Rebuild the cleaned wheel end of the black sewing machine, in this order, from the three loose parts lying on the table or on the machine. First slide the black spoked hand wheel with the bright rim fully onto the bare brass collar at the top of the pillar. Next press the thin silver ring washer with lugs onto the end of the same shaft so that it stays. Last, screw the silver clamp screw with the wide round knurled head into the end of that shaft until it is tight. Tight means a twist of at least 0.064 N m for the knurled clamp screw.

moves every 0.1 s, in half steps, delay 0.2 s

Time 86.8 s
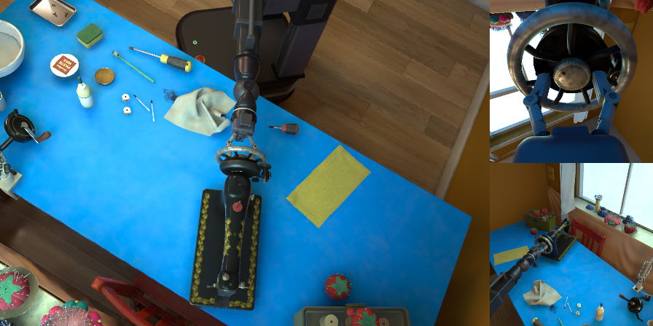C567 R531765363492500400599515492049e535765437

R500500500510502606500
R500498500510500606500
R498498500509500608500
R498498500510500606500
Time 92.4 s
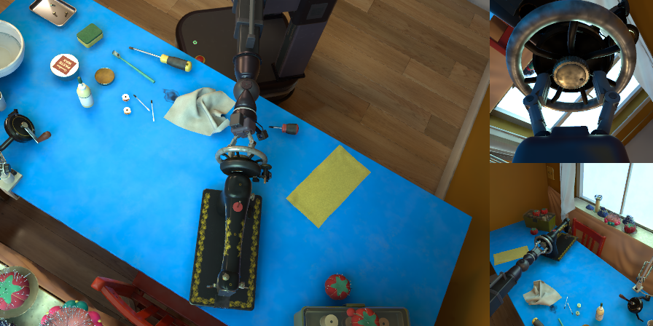C567 R531765363492501400581441493049e536765437

R498500498504500557500
R500498500503500521481
hold
R500500500500500498500
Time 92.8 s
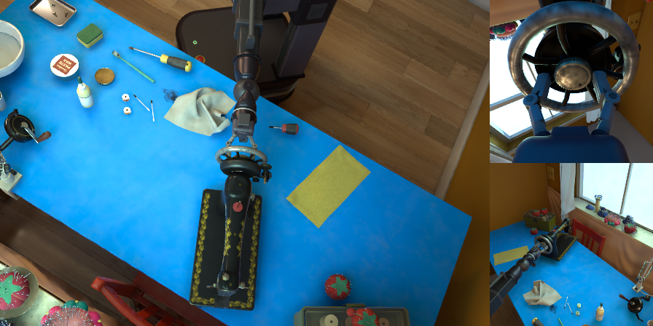C567 R530765363492500400599493492049e536765437

R496500499
R496500499500500488500
R496500499497500451500
R496502499494500414500
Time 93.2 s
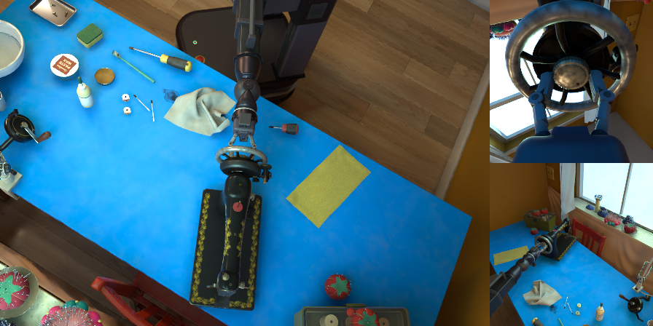C567 R531765363492500400599493492040e536765437

R496502499492500398500
R498502498492500396500
R498500498492500396500
R500500498493502400500
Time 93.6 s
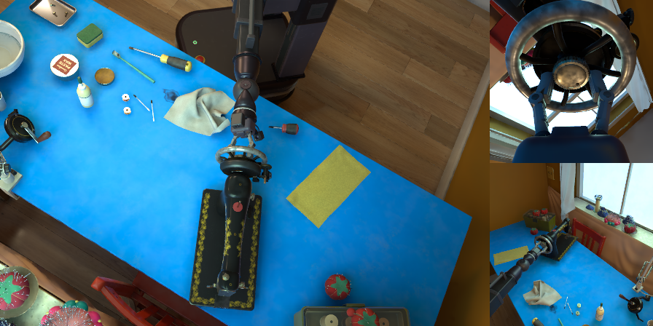C567 R531765363493501400577437494040e535765437

R500500498495502421500
R502498498496502443500
R502498498496500469500
R502496498498500488500
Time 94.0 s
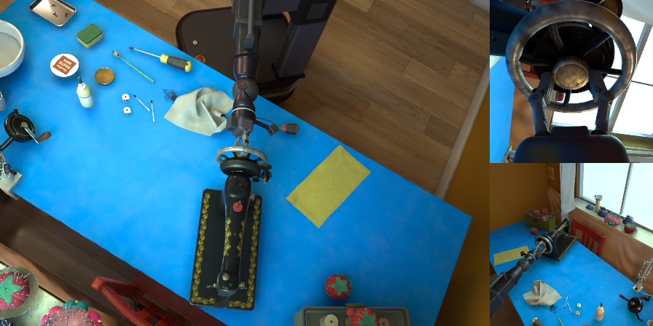C567 R530766363493501400525403497040e535765437

hold
hold
R502496498498500500510
hold
